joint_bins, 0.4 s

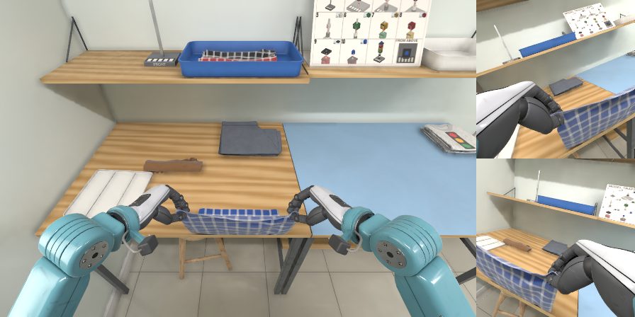R joints -1 22 -10 136 28 -66 35, 405 -131 1021, 18 52 -83, 98 1 22, 0, tips 16 41 122, 20 54 124, 4 53 123. L joints 1 21 -13 138 19 -72 36, 405 131 1022, 21 -43 -88, -97 0 -23, 0, tips 15 -43 123, 21 -54 125, 4 -53 124. Torso joints 400. Base. Head 0 43. Camera 123 0 1462, 73 0 -68, 0 -100 0

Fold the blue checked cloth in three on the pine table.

128 127 127 120 128 134 125 0 128 128 128 128 128 128 128 128 128 126 127 127 121 126 136 126 0 128 128 128 128 128 128 128 128 128 128 128 128 128 128 128
